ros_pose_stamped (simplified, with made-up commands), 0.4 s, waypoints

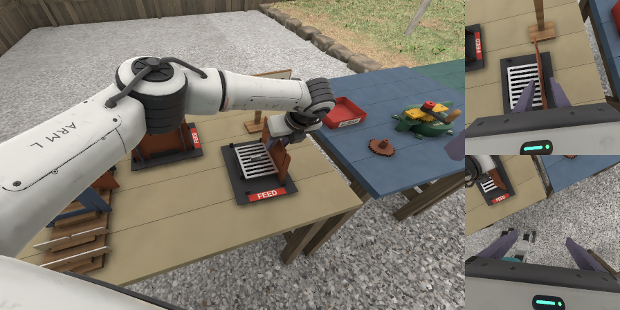R 394 -286 1169, 0 0 -100, 0 -100 0, 128. L 618 2 902, 36 20 -91, 49 -87 0, 40. Head 15 48. Camera 146 20 1353, 65 17 -74, 26 -97 0
right_pose: {position: {x: 0.3936, y: -0.2857, z: 1.1694}, orientation: {x: 1.000, y: -0.001, z: 0.000, w: 0.000}}
right_gripper: {position: 0.1280}
left_pose: {position: {x: 0.6182, y: 0.0025, z: 0.9017}, orientation: {x: -0.946, y: -0.246, z: -0.203, w: 0.054}}
left_gripper: {position: 0.0399}
head: {pan: 0.262, tilt: 0.836}

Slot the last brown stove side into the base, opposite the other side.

right_pose: {position: {x: 0.3936, y: -0.2856, z: 1.1696}, orientation: {x: 1.000, y: 0.000, z: 0.000, w: 0.000}}
left_pose: {position: {x: 0.6180, y: 0.0025, z: 0.9076}, orientation: {x: -0.946, y: -0.248, z: -0.203, w: 0.051}}
